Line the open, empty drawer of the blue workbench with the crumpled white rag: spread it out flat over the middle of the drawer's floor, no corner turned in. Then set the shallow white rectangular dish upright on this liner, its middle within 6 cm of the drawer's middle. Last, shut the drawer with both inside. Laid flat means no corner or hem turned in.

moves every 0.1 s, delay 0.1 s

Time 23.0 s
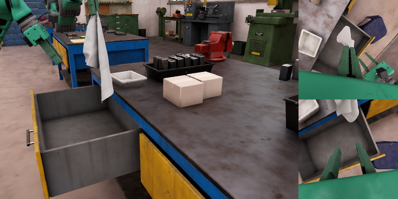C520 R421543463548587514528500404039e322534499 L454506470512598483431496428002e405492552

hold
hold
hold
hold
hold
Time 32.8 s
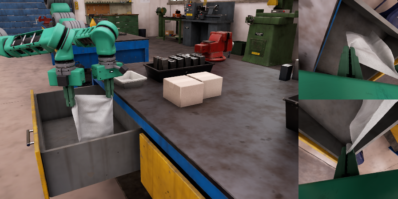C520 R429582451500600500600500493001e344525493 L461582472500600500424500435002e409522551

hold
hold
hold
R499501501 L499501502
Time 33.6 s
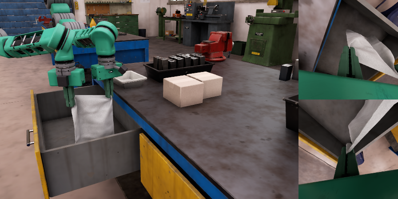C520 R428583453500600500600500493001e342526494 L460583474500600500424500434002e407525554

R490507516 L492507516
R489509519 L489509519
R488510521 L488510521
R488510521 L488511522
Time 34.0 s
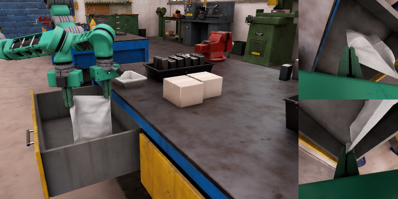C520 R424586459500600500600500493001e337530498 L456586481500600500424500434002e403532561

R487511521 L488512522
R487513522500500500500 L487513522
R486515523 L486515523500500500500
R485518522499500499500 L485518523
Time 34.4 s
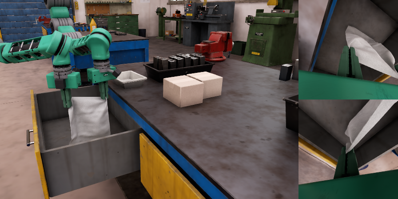C520 R419591468500600500600500493001e330535503 L451591489500600499424500434002e398539569

R484520523 L485521523499500500500
R483524523499500499500 L484524523
R484526524498500499500 L484527525498500499500
R484530525498500499500 L484529526498500499500
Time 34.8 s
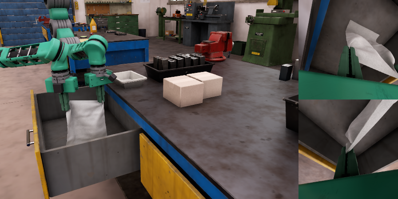C520 R413599477501600498600498493001e321540508 L445599499501600498424499434002e391547580

R484530527498499499500 L484531526497500499500
R484532527497500499500 L485532527497500498500
R485532528497500498500 L485533528497500498500
R485533528497500498500 L486533529498500498500
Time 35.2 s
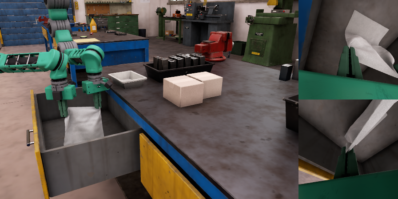C520 R407611487503600494600497493001e312545512 L438611509503600494424498434002e383553593

R486533528497499498500 L486533529497500499500
R486533528 L487533528497500499500
R487533529498500498500 L487533529497500499500
R486533529497500498500 L486533528497500498500
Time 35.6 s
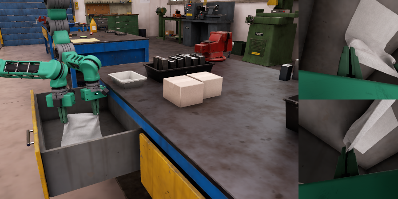C520 R401624499505599491600495493001e304548514 L433624521504599490424497435002e374556605

R487533528497500498500 L486533529497500498500
R487531528498500498500 L487531528497500498500
R489529526498500499500 L490528526
R491526525498499499500 L491526524498500499500
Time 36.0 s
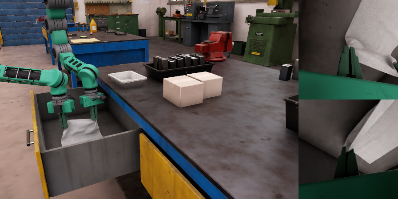C520 R397636509507599487599492493001e301550514 L428635530506599487424496435002e368557613

R493523522 L493522522
R495519520 L494519520
R496515517500500499500 L497515517499500499500
R498511513 L498511513
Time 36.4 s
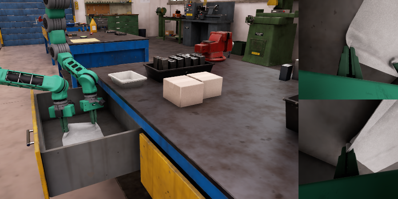C520 R393646519507599485599492494001e300553514 L425646540507599485424495435002e362556620

R499508510 L499508510
R500505507500500500500 L500505506
R500503504 L501504504
L500502502
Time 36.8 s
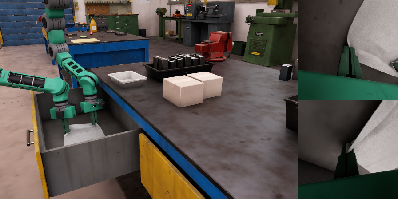C520 R393649522508598484599491493001e301553515 L424649544507598484424495435002e360556621

hold
R500500500
hold
hold
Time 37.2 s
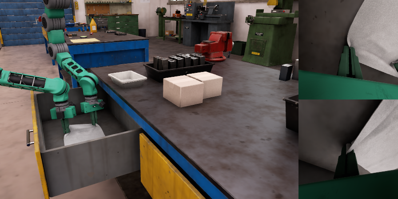C520 R393649523508598484599491493001e301553515 L424649544507598484424495435002e360556621

R500500500
R500500500500500500510 L500500500500500500505
R500500500500500500505
R500499500500500500512 L500499501500500500512
hold
R500497501500500500516 L500498501500500500515
R499493502 L499496500
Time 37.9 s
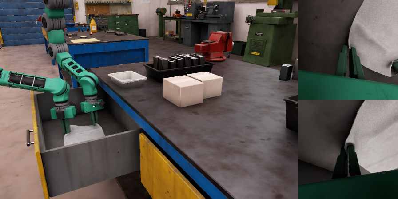C520 R393649523508598484599491493014e301553515 L424649545507598484424495435016e360556621

R498487503 L498492500
R496481504 L496488501
R495475504 L495485501
R496468499 L495483498
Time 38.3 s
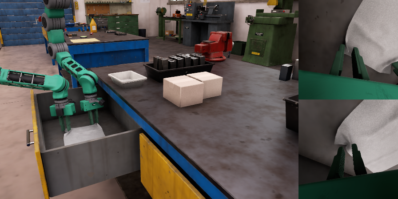C520 R392644524508598484599491493019e299552514 L424646545507598484424495435020e359555623

R498464492 L496483495
R499460484 L497484490
R500459478 L498484488
R501465480 L498487489
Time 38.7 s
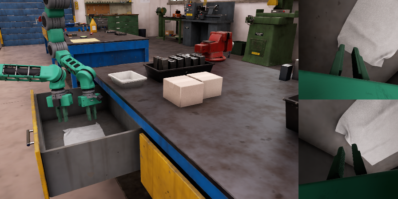C520 R391630521508598485599491493019e295550513 L422639543507598484424495435020e359554624

R501475485 L498491492
R500487493 L499496496
hold
hold
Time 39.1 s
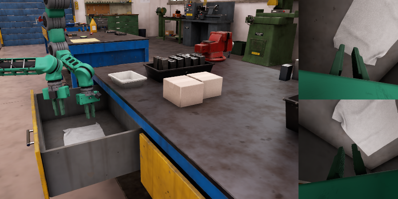C520 R391619515508599485599491493019e293548514 L421635540507598484424495435020e360554623

hold
R503491491500500500496 L501506501504500501493
R505481481500500500490 L503514503508499502480
R509470470 L504522504511499503500
R509465464500500500487 L505526504512500503500
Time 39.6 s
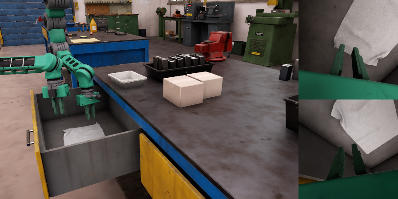C520 R392616512508598485599491493019e293547514 L421638540506599489425497434020e362555621

R510462462 L504526505509500502500
R509461462500500500487 L503523506506500501500
R508465464501503500500e514489500 L502515509503500499500e503503496
R506470466502508500500 L504509512502500498500e497501504
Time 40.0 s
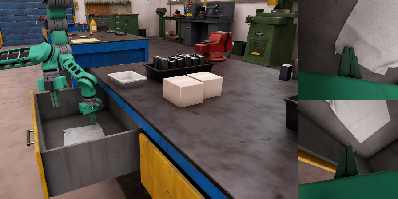C520 R396600496508599485599490493000e297543515 L423648542503600502425504434000e368558614

R504477467503513500500 L505504515501500497500e494499508
R503481469504516499500 L506502517501500496500e493498509
R502484470505518499500 L506500516502500496500e493498509
R502483470506518499500 L505501515502500496500e494499507
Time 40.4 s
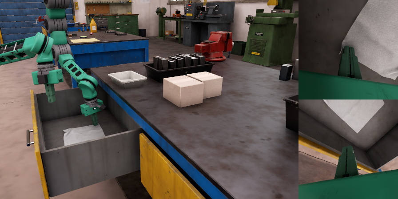C520 R398590483507599489596490475000e303541513 L425650548508600504425508434000e365557617

R501484469506518499500 L504500510e496499505
R502483469505518499500 L503501505501500498500e498499503
R502484470505518499500 L501502502e500500501
R502483470505518499500 L499502500e501500500
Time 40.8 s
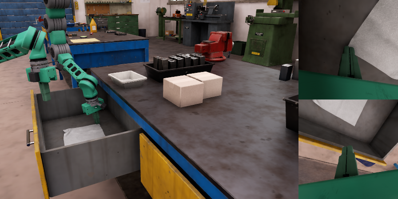C520 R398585472506600495588492454000e308539511 L427650552511599505425512435000e364557618

R502483469506518499500 L499496498e500499501
R502484470506518499500 L498489497e500498501
R502486474505516500500 L494483491
R501489480503512500500 L489481486
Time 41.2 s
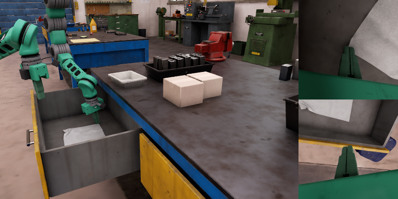C520 R399578459507600502572496431000e316536504 L426648551511599506425512435000e364556619

R501494489502507500500 L486478483499500502500
R500498496 L486473483498500504500
L489471487498500505500
L493474492498500505500
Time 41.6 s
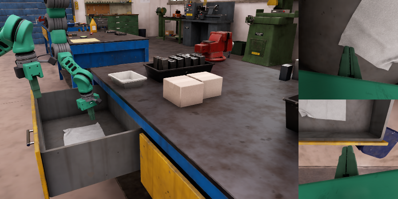C520 R399575455508600504566498425000e318535503 L421638544508600504425509434000e365556619

L497484497
hold
L499500500
hold
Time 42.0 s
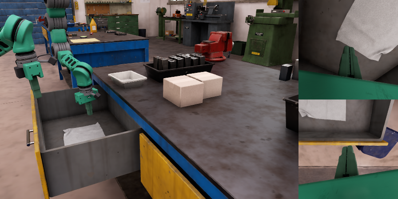C520 R399575455508600504566498425000e318535503 L420633543505600503425505434000e365555619

hold
L500494500
L500487500500500500510
L500476500500500500508
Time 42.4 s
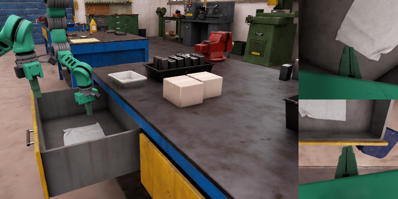C520 R399575455508600504566498425000e318535503 L419632543505600503425505434000e365555619

L500467501500500500514
L500454501
L499447502500500500519
L499443501
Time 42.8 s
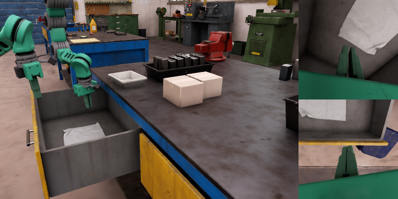C520 R399575455508600504566498425000e318535503 L419617544505600502425505434006e364553621

L500442501501500501519
L503442500
L507443500501500500510
L513446499
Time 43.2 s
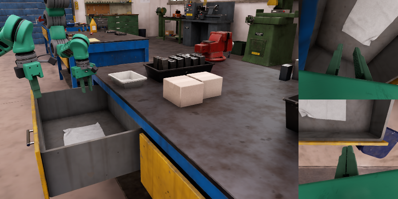C520 R399575455508600504566498425000e318535503 L420596544505600502425505434028e364550619

L520449499501500500508
L529454496
L536459493501501499504
L539467488502502497500
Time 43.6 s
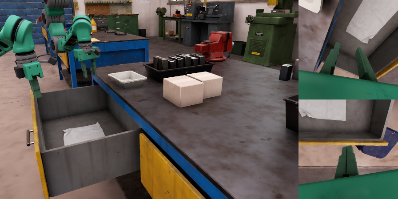C520 R399575455508600504566498425000e317535503 L427576543505600503425506434040e369545612

L540476482504504495500
L540487474506506493500
L540495468507508491500
L535501467507508491500
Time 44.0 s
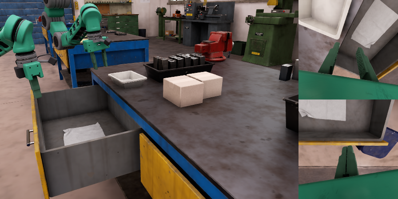C520 R399575455508600504566498425000e317535503 L445566535512599508421515440043e382538595

L529504470506508491500
L521504477505506493500
L513503485503504495500
L507502492501502497500
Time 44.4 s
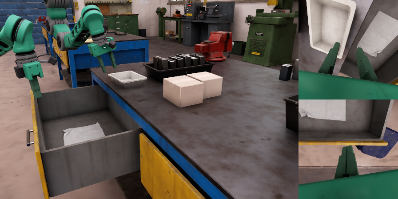C520 R399575455508600504566498425000e317535503 L455566524523596515418527449043e388538586

hold
hold
hold
hold
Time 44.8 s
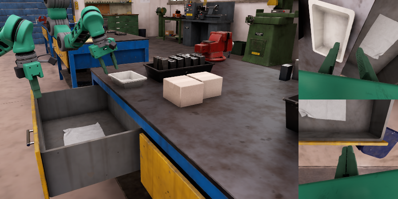C520 R399575455508600504566498425000e318535503 L456567523525596515418529450043e388538586

hold
L501506502
L503513504500500500497
L505522506
L507526507500500499491
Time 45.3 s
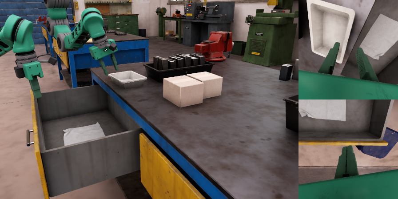C520 R399575455508600504566498425000e318535503 L457570524525596515418529450043e388540587

L507528507
L506527505500499500488
L505520503
L504512502500500500479
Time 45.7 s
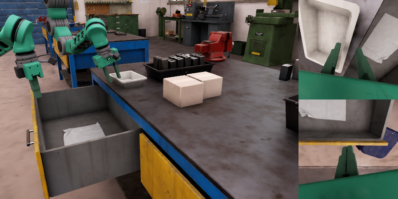C520 R399575455508600504566498425000e318535503 L460581526525596516419529450031e387545588

L502506501
L501504501500500500473
hold
L500502500
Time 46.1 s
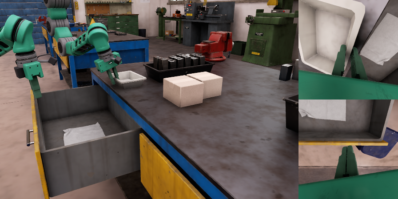C520 R399575455508600504566498425000e318535503 L461583527525596515419529450006e387545589

hold
hold
hold
hold
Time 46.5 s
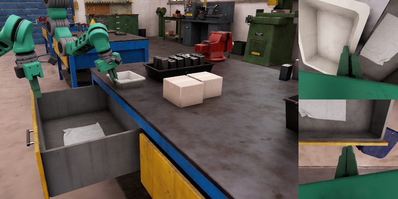C520 R399575455508600504566498425000e318535503 L461583527525596515419529450003e387545589

hold
L499500500
L499496499
L498489498
L497478496
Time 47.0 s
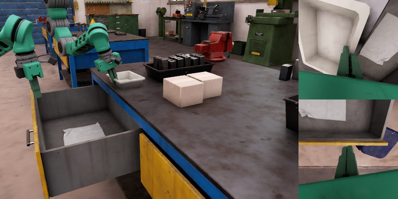C520 R399575455508600504566498425000e318535503 L460583527524596515419529450003e387545589

L497472495
L497474495
L498481497
L498489498
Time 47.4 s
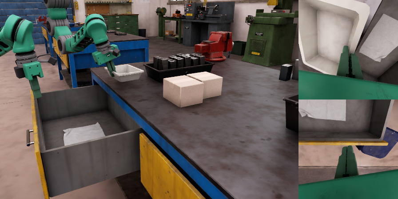C520 R399575455508600504566498425000e318535503 L459573525525596515419529450003e389541587

hold
hold
hold
L494499497501501499500
L485499494
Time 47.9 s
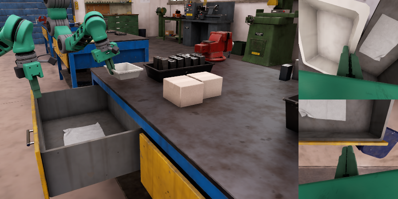C520 R399575455508600504566498425000e318535503 L458572525525596515419529450003e388541586

L470499488500502499500
L458500483500502500500
L450499480500503500500
L447500478500503500500
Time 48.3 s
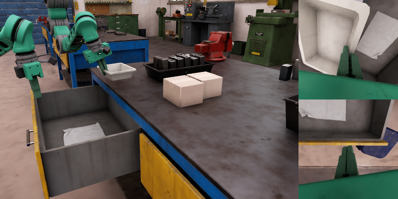C520 R399575455508600504566498425000e318535503 L446572520526595515418530452003e384541588

L448506478500503500500e488500501
L451515479e489502500
L456527481501502500500e491507501
L460535483500502500500
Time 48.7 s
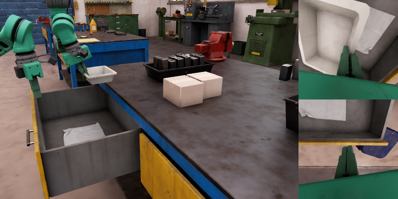C520 R399575455507600504566498425000e318535503 L425575511527595514416530455003e379543588

L465542485
L470544487
L480550491500501500500
L489554495
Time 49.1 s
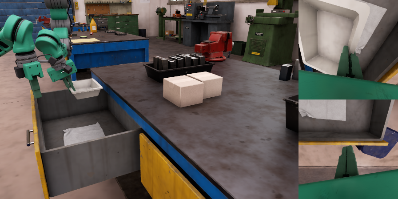C520 R399575455508600504566498425000e318536503 L413590506527595514415530456003e377547588

L497557499
R500500500 L501558501
L503559501
L503559501
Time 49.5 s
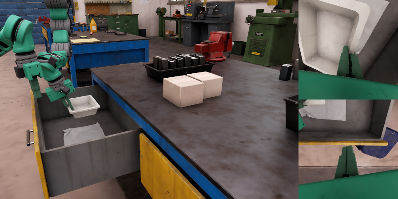C520 R399575455508600504566498425000e318536503 L410615505527595514415530457003e377554589

L503555501
L503551502
L502544501
L502536500e502499493
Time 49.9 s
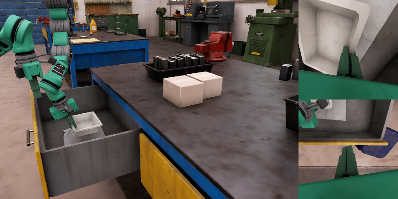C520 R399575455508600504566498425000e318536503 L411634505527595514415530457003e377556588

L502526499
L502518500
L501511501
L501505500500500500510
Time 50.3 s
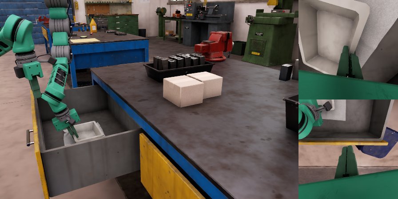C520 R399575455508600504566498425000e317535503 L411647505527595514415530457003e378556585

L500502500
L500502501500500500514
hold
hold
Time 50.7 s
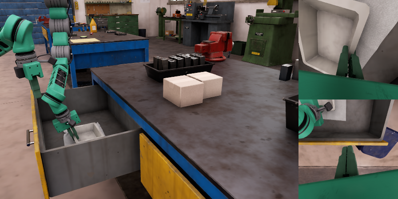C520 R399575455508600504566498425000e317535503 L412647505527595514415530457012e378556585

hold
L500500499500500500506
hold
L500500500
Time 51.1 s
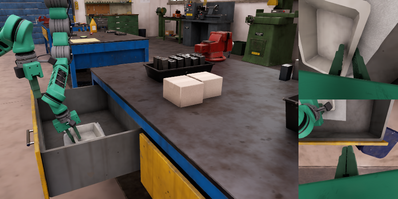C520 R399575455508600504566498425000e317535503 L412648505527595514415530457026e378556584

hold
hold
hold
R496502500500501500500 L499495499
R491505501500503499500 L497489499
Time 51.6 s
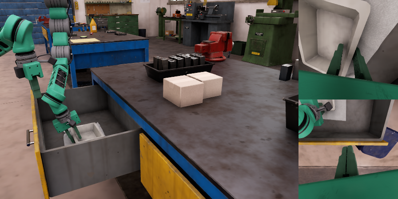C520 R399575455508600504565498424000e317535503 L412647505527595514415530457026e377556585

R483509503501506499500 L495479498
R477512505502508499500 L494471498
R472515505502510499500 L494461499
R469516506502511498500 L496454502
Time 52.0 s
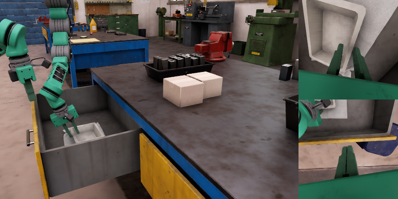C520 R390580456510599505557498418000e310539507 L409636505527595513415530457026e377556588

R469518508502511498500 L498448506
R470519509502510499500 L500444508
R473521511502507499500 L501443509
R476523513502505499500 L502442508
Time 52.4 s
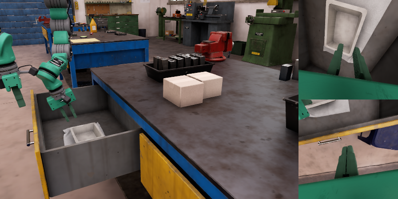C520 R380586459513599506547499412000e301542513 L409617507527596513415530457026e376555592

R479525516502502498500 L501443509
R482526517501501498500 L501442510
R486527518501500498500 L503444513
R490527517501500498500 L506449517
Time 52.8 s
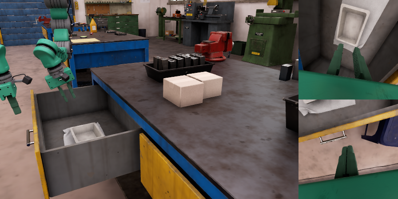C520 R371597466516598507544500410000e290544523 L409592512527596513415529457026e375550595

R495528516501500498500 L512455525
R498527515501500498500 L516462533
R503523514 L521470542
R507517513 L524475546501500500503
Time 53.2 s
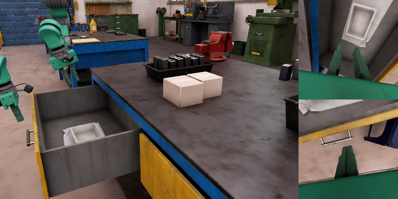C520 R370608472518598509544500410000e285546526 L415576523526596513415529457026e374545602

R513511512500500499500 L526478549
R519505512 L526480550501500500511
R526501513500500499500 L526484550
R533500516501500498500 L526488551501499499520
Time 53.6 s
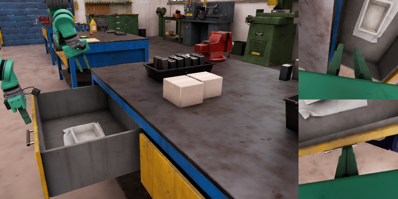C520 R376611477519598509544500410000e285547525 L423568540526596512415529457026e371542611

R542500520 L525493548
R549500524501500497500 L524496544502500499514
R553499526502500496500e514505490 L519498534e484491511
R553499526502500496500e527506486 L512499524501500500500e488494507
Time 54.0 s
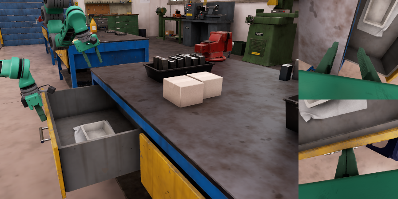C520 R393611485522597510543499410000e293550517 L433566559527595513415530457050e363541620

R552499526502499497500 L506499513
R552499526502499497500
R553498526502500496500
R552498526502500496500
